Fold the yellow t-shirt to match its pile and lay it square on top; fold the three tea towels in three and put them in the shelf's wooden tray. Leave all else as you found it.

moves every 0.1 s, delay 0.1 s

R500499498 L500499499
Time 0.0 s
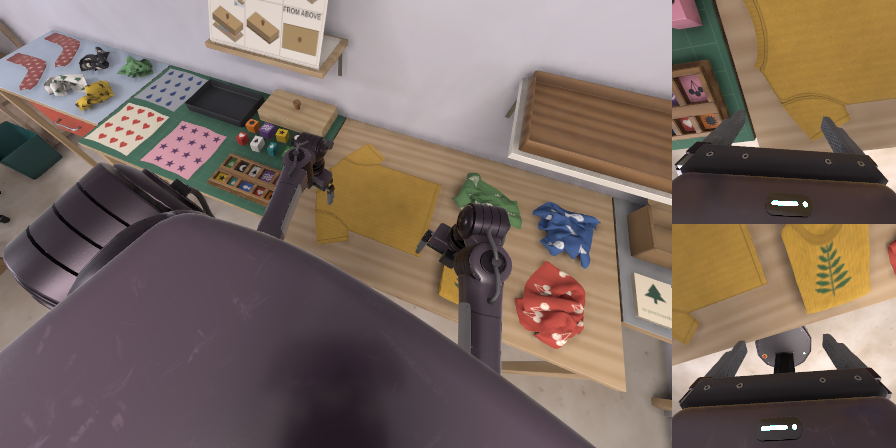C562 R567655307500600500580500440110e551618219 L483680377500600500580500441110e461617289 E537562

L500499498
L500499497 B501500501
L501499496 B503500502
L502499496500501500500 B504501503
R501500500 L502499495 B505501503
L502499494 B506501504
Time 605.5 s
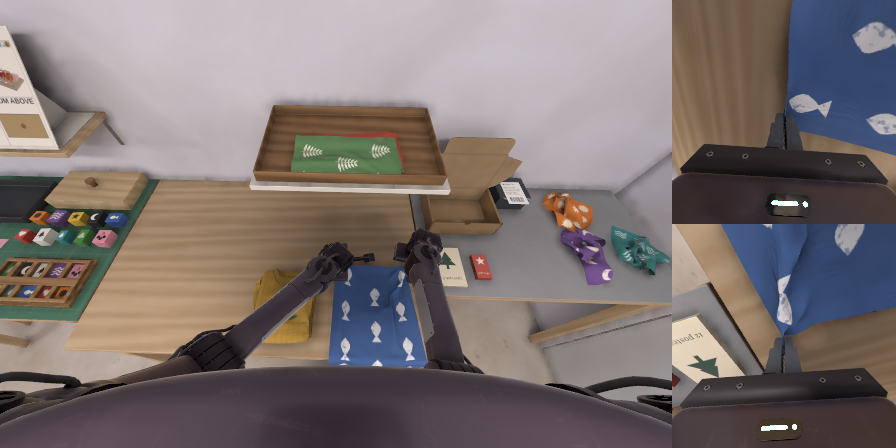C555 R559699350500598521402495521003e548619251 L505698347506594534501534406002e448617259 E500555

B510501500
hold
hold
hold
hold
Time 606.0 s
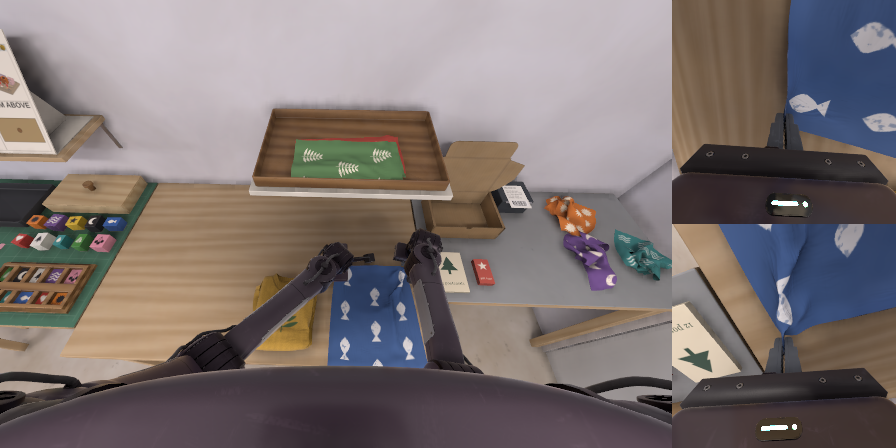C555 R559699350499598521402495521003e548619253 L505698347506594534501534406002e448617261 E500555

hold
hold
hold
hold
hold
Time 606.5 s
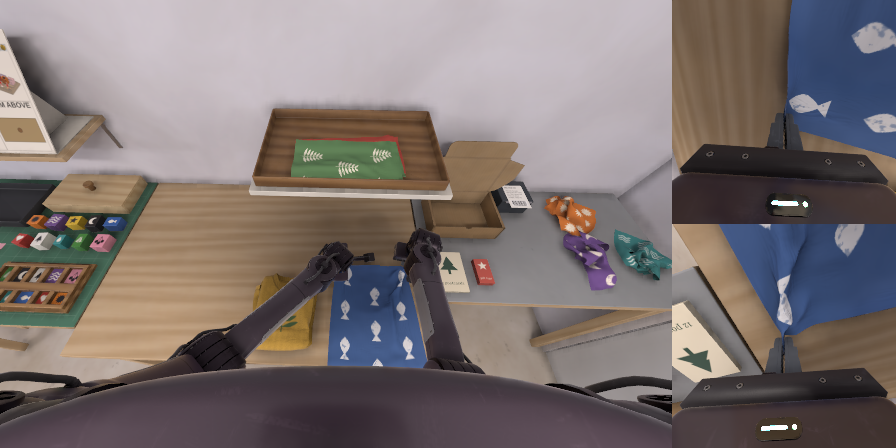C555 R559699351499598521402495521003e548619253 L505698348506594534501534406002e448617261 E500555

hold
hold
hold
L500499500
hold
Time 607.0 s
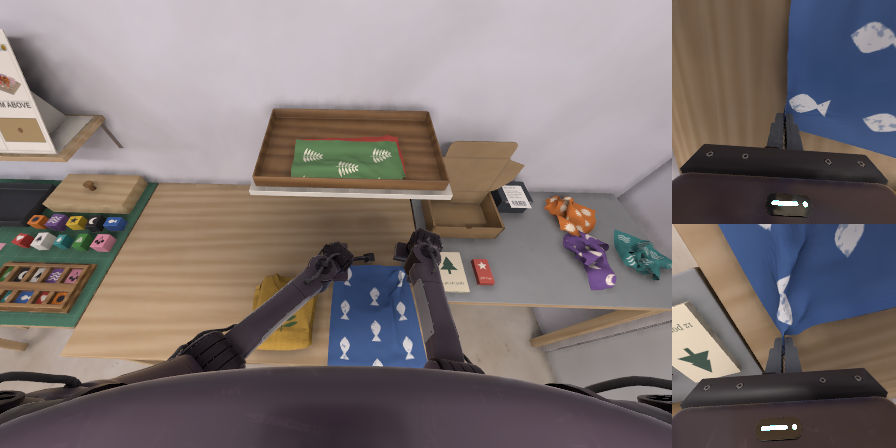C555 R559699351499598521402495521003e548619253 L505698348506594534501534406002e448617261 E500555

hold
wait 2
R499500503501499500500 L499500502501500500500
R499502507 L498502506
R499503511502498499500e497496514 L498503510502500500500
R499503513503497499500e495495515 L499503512503500500500
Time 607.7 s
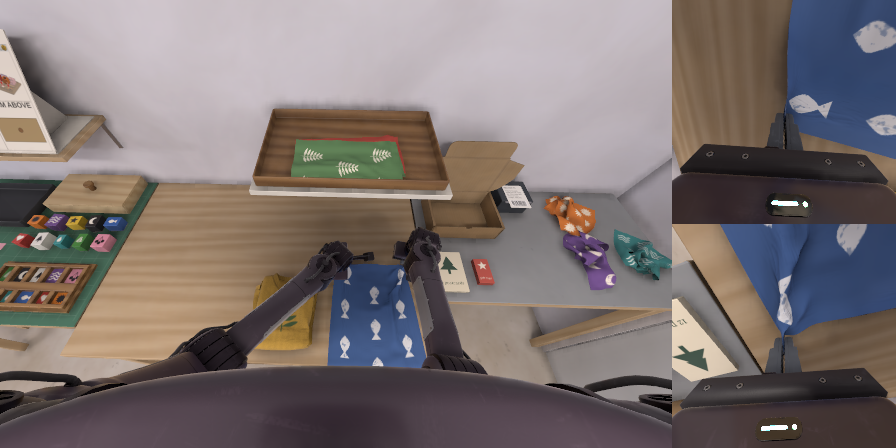C555 R559700353499598522402495520003e548619255 L505699350506593535501535406002e449616263 E500555

R498504513503497499500e495494516 L499504512503500500500
R498504513503497499500e497494517 L498504512503500499500
R498504513503497499500e500494517 L498504513503500499500
R498504514503497499500e502494517 L498504513503500500500
R499504514503497499500e503494517 L499503513503500500500
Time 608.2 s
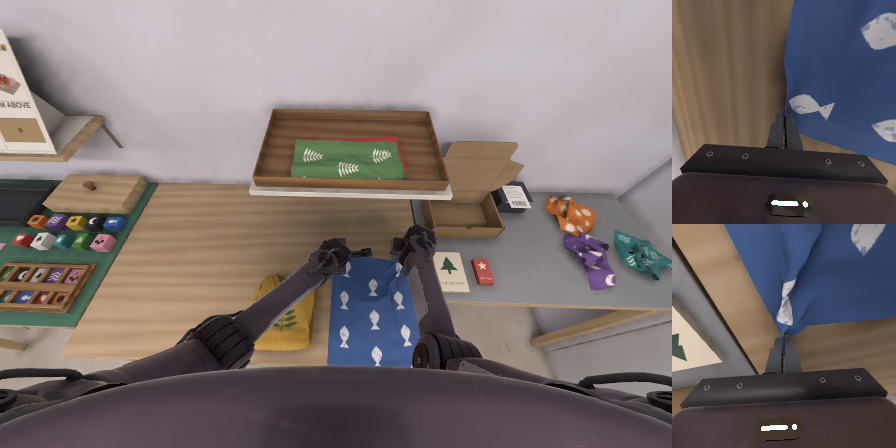C555 R558703361500596527401496514003e546616262 L504702357507591540501540409002e452614267 E500555

R499504512503498499500e502494517 L499503511502500500500
R498503510503498499500e501493515 L498503509502500500500
R498501508502498499500e501494514 L498502507502500500500
R498500504
hold
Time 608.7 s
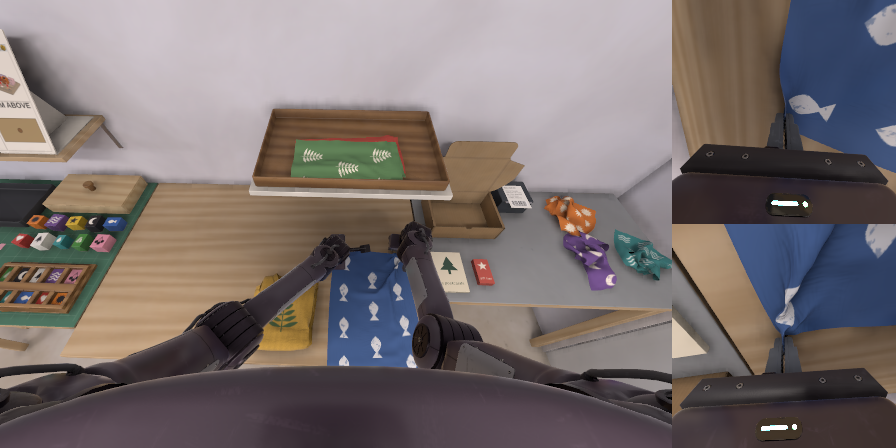C555 R558705367500595531400497509003e546613269 L503704363506590544501544410002e455611272 E500555

hold
hold
hold
hold
hold
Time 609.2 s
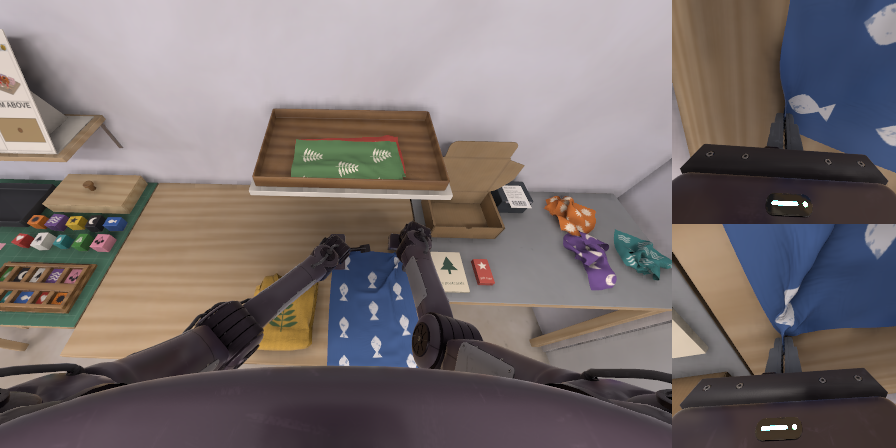C555 R557705367500595531400497509003e546613269 L503704363506590544501544410002e455611272 E500555

R500498499500500500510 L499499499500500500505
R500498499500500500506
R500499499
Re498497505
hold
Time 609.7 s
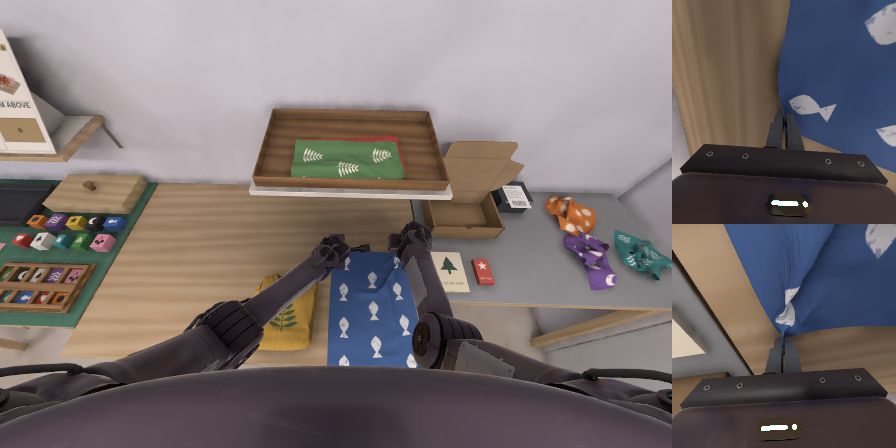C555 R558705367500595531400497509004e546613269 L503704363506590544501544410004e455611272 E500555

L499499499
hold
hold
hold
hold
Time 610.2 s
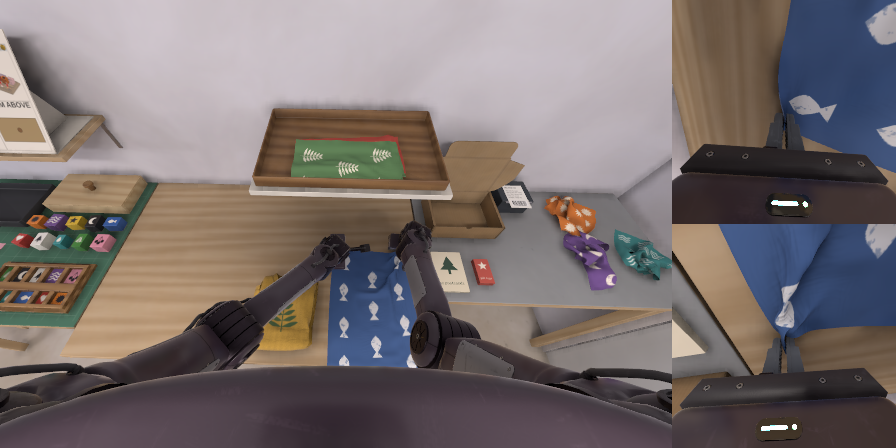C555 R557705367500595531400497509007e545612270 L503704363506590544501544410004e455611272 E500555

hold
hold
hold
hold
hold
